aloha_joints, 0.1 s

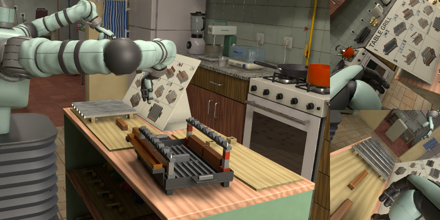R joints 82 73 -71 105 -79 66 120, 472 -169 1015, 2 0 -100, 11 99 0, 24, tips 13 22 104, 18 58 105, 3 58 105. L joints 50 85 -18 99 120 -90 28, 509 370 1117, 0 -1 -100, -90 44 0, 40, tips 13 -13 104, 18 -65 105, 3 -66 105. Torso joints 249. Base. Camera -73 -1350 1340, 44 86 -27, 89 -45 4
[0.879, 1.475, -0.309, 1.723, 2.097, -1.575, 0.487, 0.49, 0.013, -0.013, 0.104, 0.018, -0.065, 0.105, 0.003, -0.066, 0.105, 1.438, 1.283, -1.235, 1.836, -1.386, 1.147, 2.087, 0.30, 0.013, 0.022, 0.104, 0.018, 0.058, 0.105, 0.003, 0.058, 0.105, 0.249, 0.000, 0.000, 0.000]

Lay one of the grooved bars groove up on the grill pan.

[0.878, 1.475, -0.308, 1.723, 2.096, -1.574, 0.486, 0.49, 0.013, -0.013, 0.104, 0.018, -0.065, 0.105, 0.003, -0.066, 0.105, 1.475, 1.172, -1.260, 1.870, -1.460, 1.080, 2.256, 0.33, 0.013, 0.020, 0.105, 0.018, 0.059, 0.106, 0.003, 0.060, 0.106, 0.250, 0.000, 0.000, 0.000]
